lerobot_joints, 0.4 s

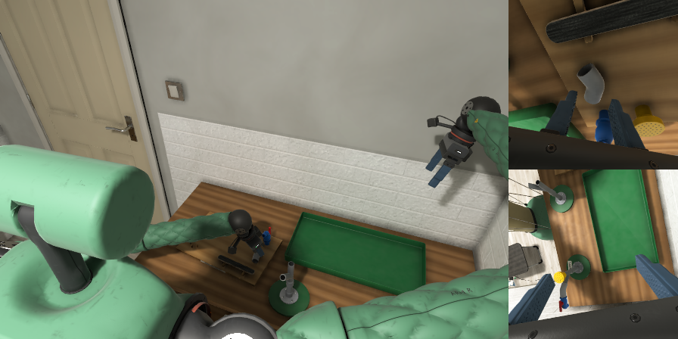R joints 113 65 -109 79 -61 98 -70, 784 -584 1247, -17 32 -93, 98 -6 -20, 110. L joints 43 25 -67 106 38 -82 31, 695 -57 820, 28 -21 -94, 60 80 0, 44. Torso joints 774. Camera -123 -344 1854, 76 27 -59, 32 -95 -2
{"right_j1.pos": 113.2, "right_j2.pos": 65.2, "right_j3.pos": -109.5, "right_j4.pos": 79.3, "right_j5.pos": -60.7, "right_j6.pos": 98.2, "right_j7.pos": -69.8, "right_grip.pos": 100, "left_j1.pos": 42.7, "left_j2.pos": 25.3, "left_j3.pos": -67.0, "left_j4.pos": 106.4, "left_j5.pos": 38.3, "left_j6.pos": -81.8, "left_j7.pos": 31.5, "left_grip.pos": 40, "t1.pos": 774.1}

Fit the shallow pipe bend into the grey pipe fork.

{"right_j1.pos": 113.3, "right_j2.pos": 65.2, "right_j3.pos": -109.5, "right_j4.pos": 79.3, "right_j5.pos": -60.7, "right_j6.pos": 98.2, "right_j7.pos": -69.8, "right_grip.pos": 100, "left_j1.pos": 41.9, "left_j2.pos": 24.1, "left_j3.pos": -67.7, "left_j4.pos": 102.9, "left_j5.pos": 37.2, "left_j6.pos": -79.3, "left_j7.pos": 30.3, "left_grip.pos": 3, "t1.pos": 774.2}
